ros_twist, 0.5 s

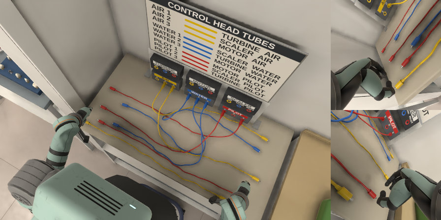R 321 -325 50, -2 -24 -97, 99 -10 0, 8, tips 15 25 91, 15 54 92, 5 36 62. L 298 386 50, -2 25 -97, -100 -8 0, 8, tips 15 -25 91, 15 -54 91, 5 -37 62. Base. Camera 99 -122 1130, 34 19 -92, 47 -88 -1

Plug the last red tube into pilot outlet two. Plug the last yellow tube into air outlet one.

right_twist: {linear: {x: 0.000, y: 0.007, z: -0.015}, angular: {x: 0.00, y: 0.00, z: -0.01}}
right_gripper: {position: 0.008}
right_thumb: {thumb_x: 0.000, thumb_y: 0.000, thumb_z: 0.000}
right_index: {index_x: 0.000, index_y: 0.000, index_z: 0.000}
right_middle: {middle_x: 0.000, middle_y: 0.000, middle_z: 0.000}
left_twist: {linear: {x: -0.001, y: -0.004, z: -0.015}, angular: {x: 0.00, y: 0.00, z: 0.00}}
left_gripper: {position: 0.008}
left_thumb: {thumb_x: 0.000, thumb_y: 0.000, thumb_z: 0.000}
left_index: {index_x: 0.000, index_y: 0.000, index_z: 0.000}
left_middle: {middle_x: 0.000, middle_y: 0.000, middle_z: 0.000}
cmd_vel: {linear: {x: 0.000, y: 0.000}, angular: {z: 0.000}}
